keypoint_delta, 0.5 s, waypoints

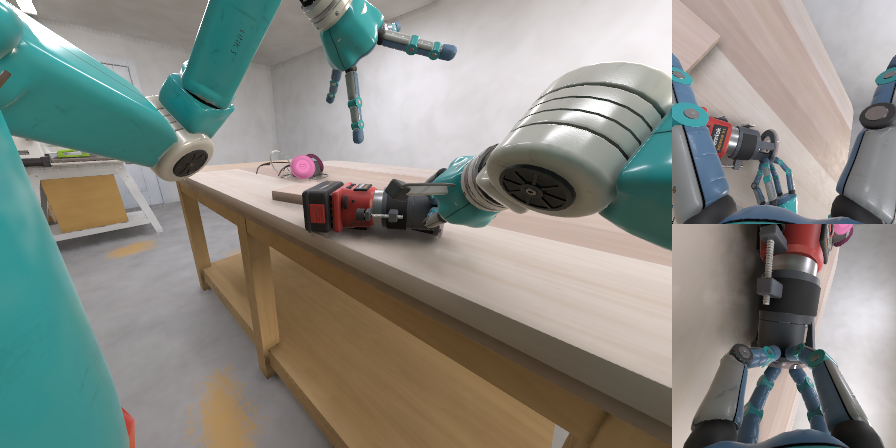R 163 98 350, 7 43 90, 69 -67 26, 18, tips 0 -14 122, 11 0 124, 0 17 122, -13 0 123. L 77 -69 426, 62 58 53, 31 -80 52, 126, tips 0 105 99, 104 0 100, 0 -104 100, -104 0 100. Camera 1108, 0 35 94, 100 0 0

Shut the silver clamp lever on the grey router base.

R501500497495504499502497502t500497500i503500501m500503500r497500500 L501499500t500500500i501500498m500498498r499500498
